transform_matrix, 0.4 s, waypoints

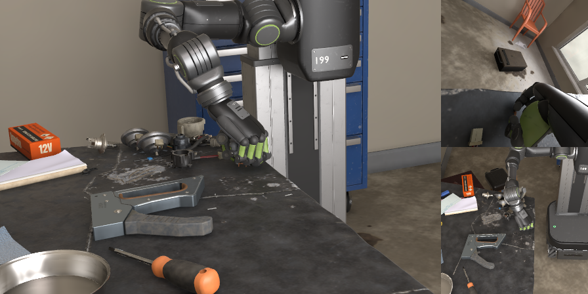R 460 -348 1, -12 -13 -98, 68 71 -17, 5, tips 18 35 97, 22 61 97, 6 50 68, -12 46 61, -26 44 56. Camera 1653 -757 429, -91 28 -30, 31 95 -5
matrix: -0.725 0.678 -0.121 0.460 0.689 0.714 -0.126 -0.348 0.001 -0.175 -0.985 0.001; gripper: 0.005; thumb: 0.018 0.035 0.097; index: 0.022 0.061 0.097; middle: 0.006 0.050 0.068; ring: -0.012 0.046 0.061; little: -0.026 0.044 0.056

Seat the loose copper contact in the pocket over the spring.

matrix: -0.725 0.678 -0.121 0.460 0.689 0.714 -0.126 -0.348 0.001 -0.175 -0.985 0.003; gripper: 0.000; thumb: 0.019 0.038 0.096; index: 0.022 0.059 0.096; middle: 0.007 0.050 0.068; little: -0.026 0.044 0.058
